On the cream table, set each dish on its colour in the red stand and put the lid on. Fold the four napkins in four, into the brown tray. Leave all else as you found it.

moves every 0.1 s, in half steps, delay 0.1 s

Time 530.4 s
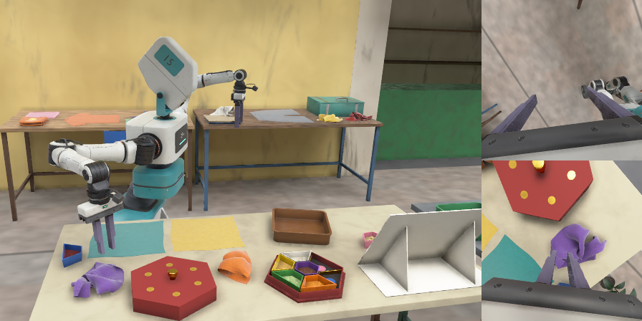C517 R388677560505600505431507428027e339614616 L503633831500600500482500402128e431583846

B470502436
B474502443
B480501455
R503500500 B487500471
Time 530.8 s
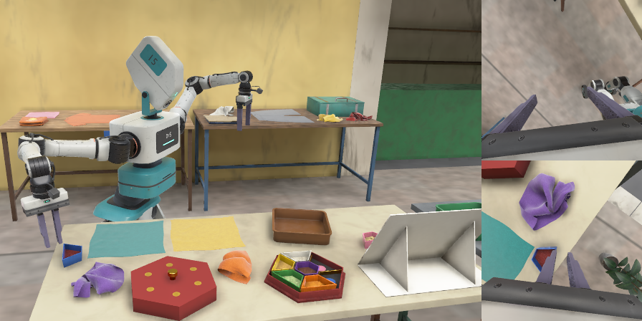C517 R348677567507600504420508441027e310614631 L508633814500600500466500406128e441583841

B495500488
R506500500 L500500503
L500502503
hold
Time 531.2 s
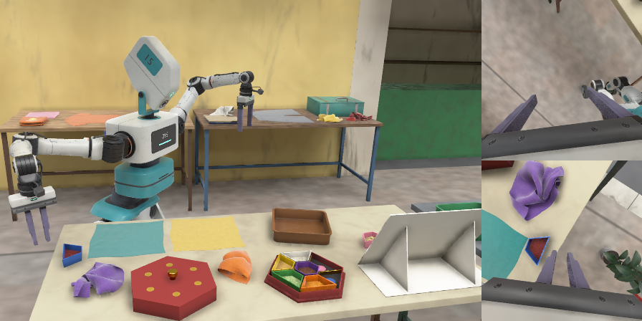C517 R345677569506600504419508442027e307614633 L509633813500600500464500407128e442583841

hold
hold
hold
R503500500500504500500
R504502502500510500500
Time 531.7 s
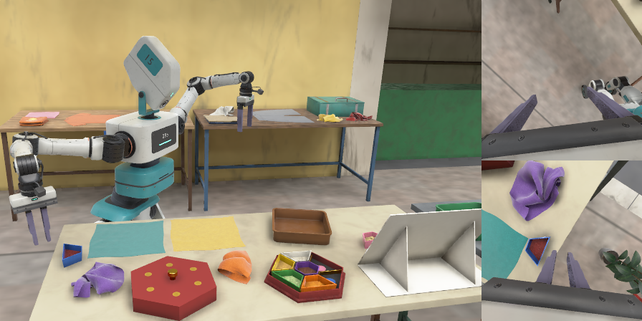C517 R345677569506600504418508443027e307614633 L509633813500600500464500407128e442583841

R510502505500518503500
R513502505501526504500
R515504505500530503500
R518504505500530503500
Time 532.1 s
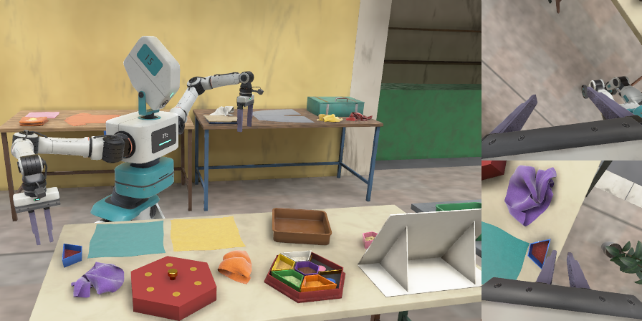C517 R347677570505600503409506459027e307612633 L509633813500600500464500407128e442583841

R517504506500532506500
R517504506500532506500e503498494
R517504506500532503500
R517504506500532503500
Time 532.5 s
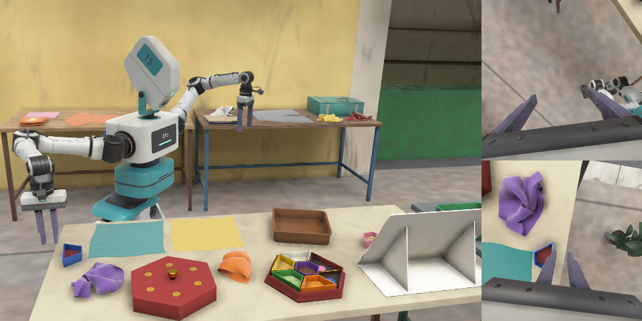C517 R351678571502600503402502482027e308611632 L509633813500600500464500407128e442583841

R517504506500532503500
R517504506501532504500
R515504505501532504500
R517504506500530503500
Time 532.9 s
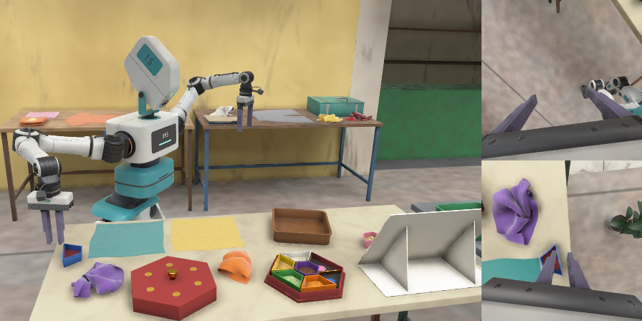C517 R355679572499600503400499507027e309609630 L509633813500600500464500407128e442583841

R517504506500530503500
R517504506501532504500e506498489
R517504506500532506500e506500489
R517504506498532504500
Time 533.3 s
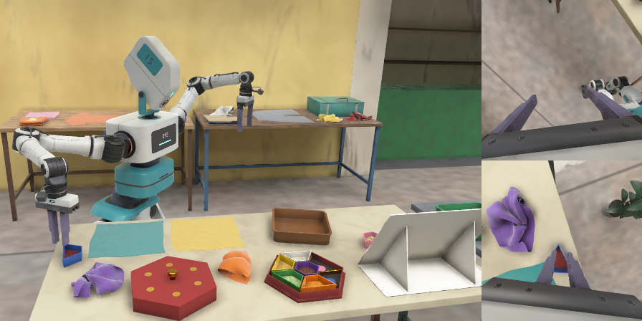C517 R358680574497600503405496530027e311608628 L509633813500600500464500407128e442583841

R517504506500532503500
R517504506501532504500
R517504506501532504500
R515504508500530503500
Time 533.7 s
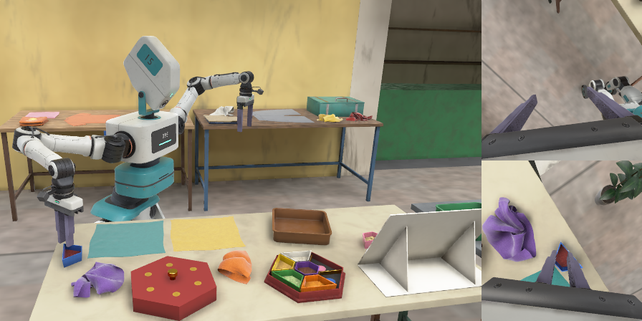C517 R362681575495600504415493553027e313606625 L509633813500600500464500407128e442583841

R512510508500524503500
R510518505500518503500
R507526502500512500500
R503530500500504500500
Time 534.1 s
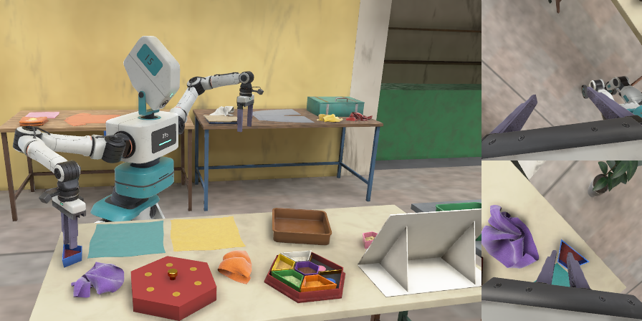C517 R364685576494600505424492565027e314606623 L509633813500600500464500407128e442583841

R500524500e500512494
R500514500e499510499
R500506500
hold
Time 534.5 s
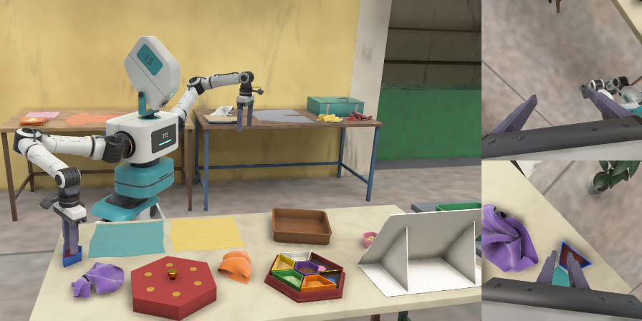C517 R365688576494600505424492565027e314607623 L509633813500600500464500407128e442583841

hold
hold
R500506500
R500510500
R500518500
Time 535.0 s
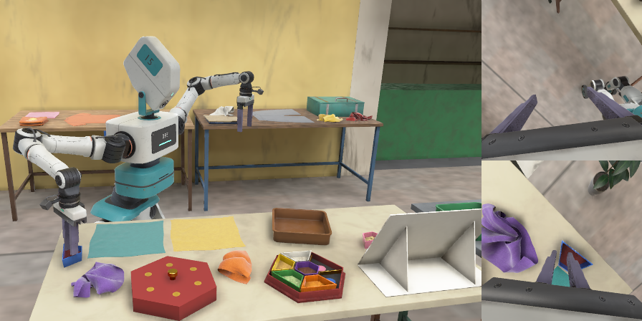C517 R365689576494600505424492565027e314607623 L509633813500600500464500407128e442583841

R500524500500502500500
R500526500
R500524500
R500520500
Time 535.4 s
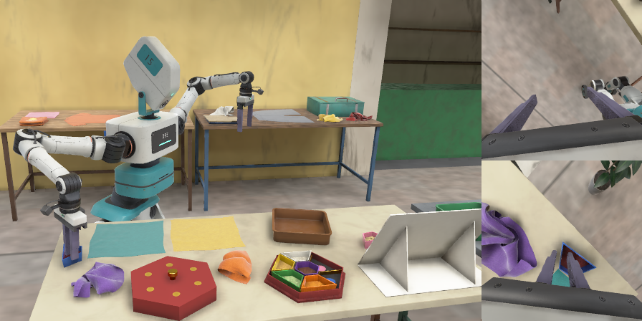C517 R365695576494600505425492565027e315608622 L509633813500600500464500407128e442583841

R499512499
R499506499
hold
hold
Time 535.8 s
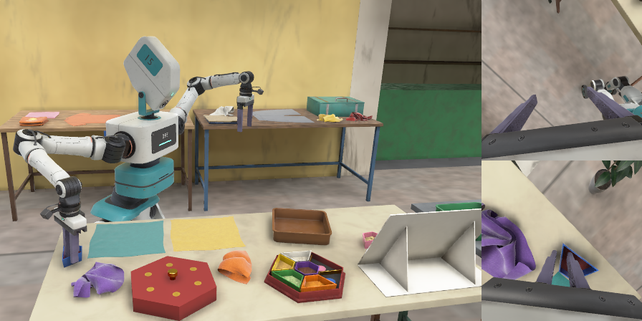C517 R364696576494600505425492565027e315608621 L509633813500600500464500407128e442583841

hold
R500500500501500499492
hold
R500500500500500500500
hold
R500500500500500500492
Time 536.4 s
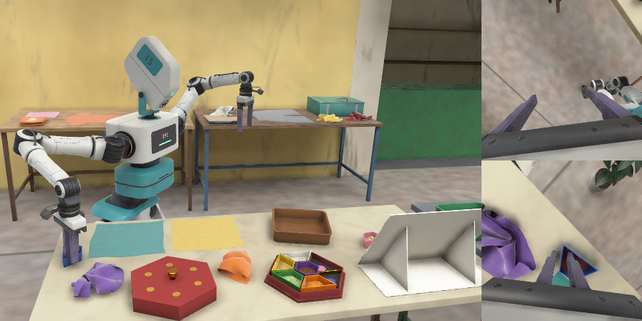C517 R364696576494600506425492565019e315608621 L509633813500600500464500407128e442583841

R500500500500500500492
R500500500500500500493
R500500500500500500495
hold
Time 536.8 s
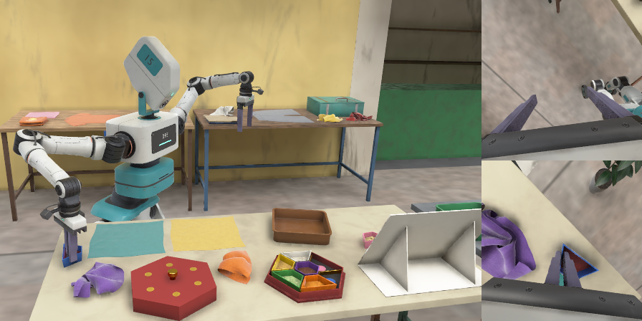C517 R364696576494600506425492565003e315608621 L509633813500600500464500407128e442583841

R500500500500500500497
hold
hold
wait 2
R500492500
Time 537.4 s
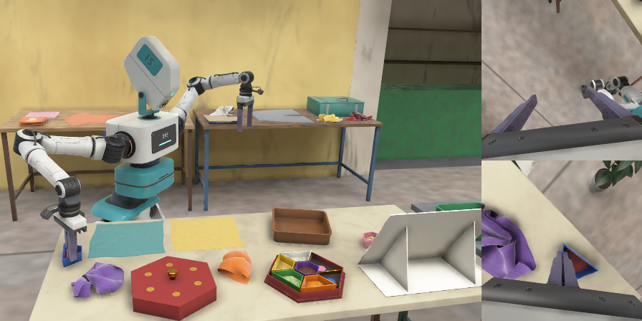C517 R364696576494600506425492565002e315608621 L509633813500600500464500407128e442583841

R500482500
R500470500
R501458501e495498507
R501450501e495498507
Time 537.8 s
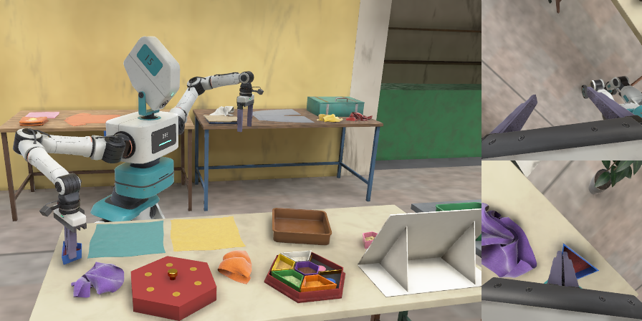C517 R364692576494600505425492565002e314607623 L509633813500600500464500407128e442583841

R500446500e497496506
R500446500
R501448499
R502454496499496501500
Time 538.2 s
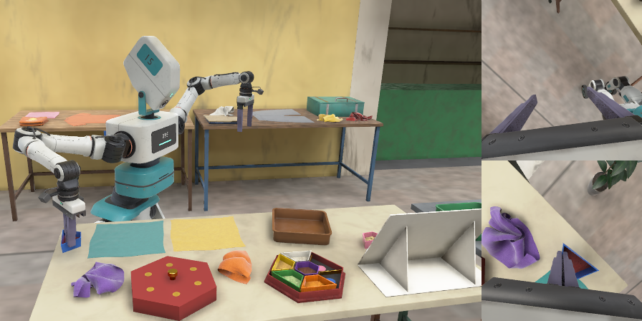C517 R365680576494600505425492565002e314606624 L509633813500600500464500407128e442583841

R502462493500490500500
R502476485501480501500
R502488479501472501500
R504496475500468500500
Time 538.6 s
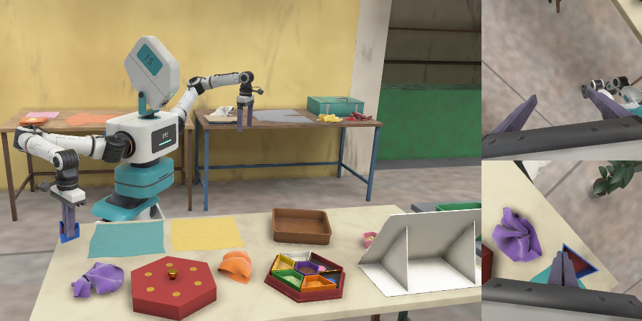C517 R365673574493600505418492556002e316605622 L509633813500600500464500407128e442583841

R505498473500468500500e509512483
R505500473500466500500e511512482
R504500472499466501500e509508486
R504500472497466500500e510508485
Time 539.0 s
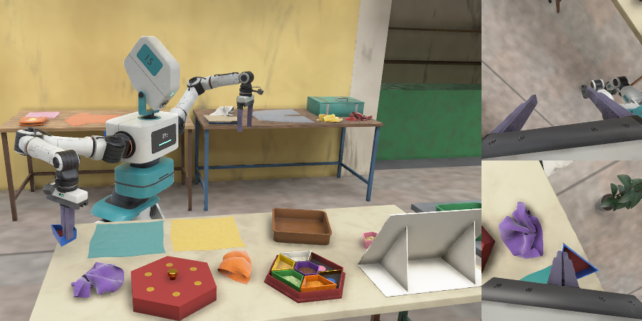C517 R366672568492600503406492534002e318607618 L509633813500600500464500407128e442583841

R505500473500466500500
R505500473500466500500
R504500472500466500500
R505498473500466500500
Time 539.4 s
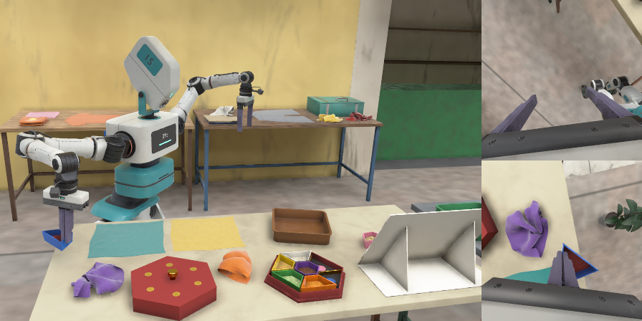C517 R367672562492600501401492508002e321608615 L509633813500600500464500407128e442583841

R505498473500466500500
R505500470499464501500
R505500470499464501500
R505498473500466500500
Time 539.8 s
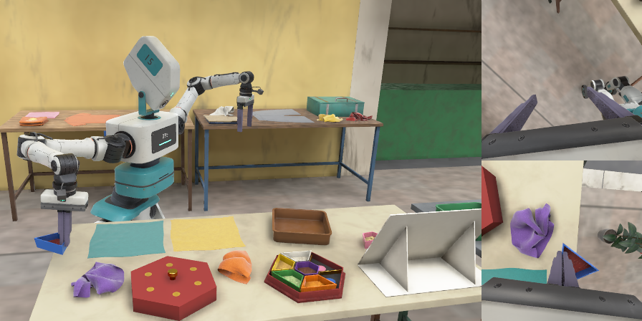C517 R368672555491600498402491481002e323609611 L509633813500600500464500407128e442583841

R505498473500466500500
R505500473500466500500e510512488
R505500473500466500500
R504500472500466500500
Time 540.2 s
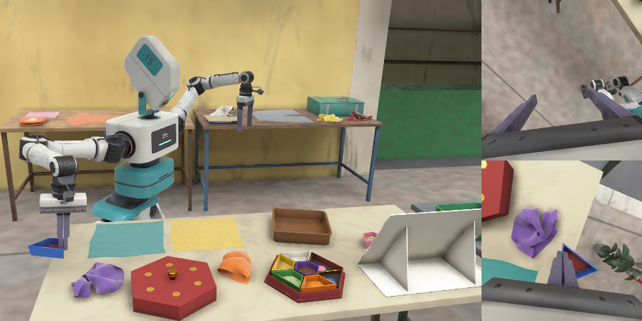C517 R369672550493600497410492456002e326611609 L509633813500600500464500407128e442583841

R504498472497466500500
R505498473497466500500
R505500473500466500500
R507500472501466501500
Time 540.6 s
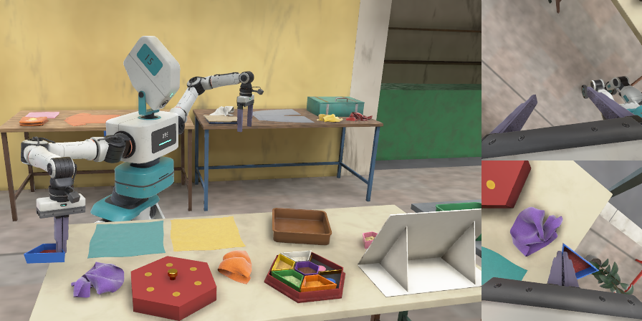C517 R370672544494600494425491435002e329612606 L509633813500600500464500407128e442583841

R507498472500466500500
R505498473500466500500
R505498473499466501500
R507500475499466501500
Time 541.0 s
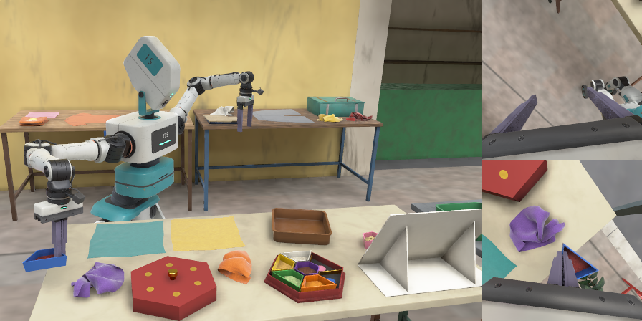C517 R372672537495600493444492417002e333613603 L509633813500600500464500407128e442583841

R505500476500470500500
R502500482500478500500
R502500490500486500500
R502498496
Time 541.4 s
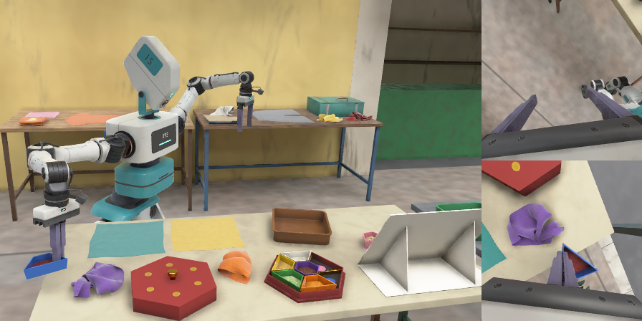C517 R373672533497600493463492407002e336614601 L509633813500600500464500407128e442583841

hold
hold
hold
B502500503
R500500500 B505500513
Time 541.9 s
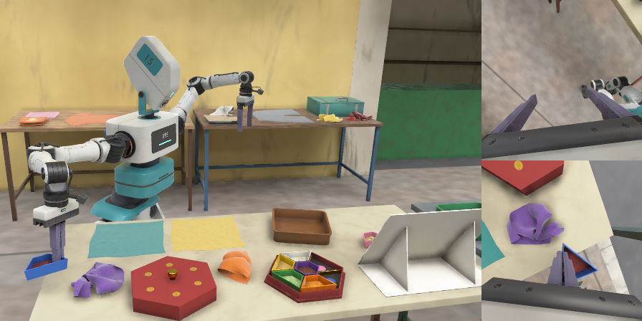C517 R373672533497600493463492407002e336615601 L509633813500600500464500407128e442583841

B511500526
R503500500499498501500 L501502501 B516501539
L501502501 B521501550
R503500500 B525501560
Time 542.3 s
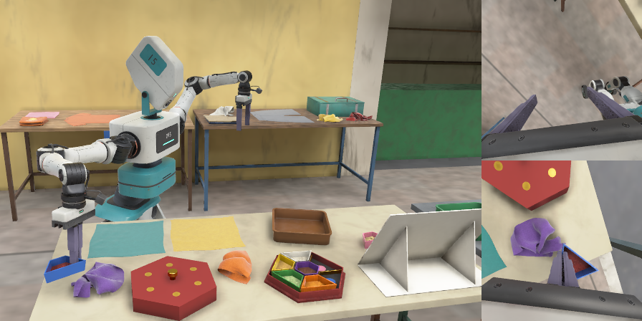C517 R396672530498600492473492404002e357614594 L506633822500600500472500404128e435583845

R503500500 L499500501 B528501567
B530502571
R501498501 B531502573
B531502573
